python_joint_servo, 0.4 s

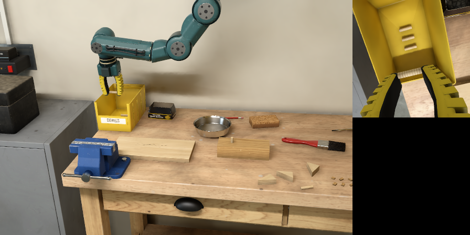R joints 86 -4 29 73 -8 -99 93, -66 -380 152, -14 0 -99, 0 100 0, 38. Torso joints 573. Base. Camera 1429 208 731, -89 -20 -40, -20 98 -4
arm.servo_j([1.502, -0.077, 0.513, 1.275, -0.141, -1.722, 1.618])
arm.gripper.move(0.038)
torso.move(0.573)
base.move(0.000, 0.000, 0.000)

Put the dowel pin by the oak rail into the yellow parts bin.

arm.servo_j([1.513, -0.004, 0.365, 1.094, -0.137, -1.459, 1.625])
arm.gripper.move(0.035)
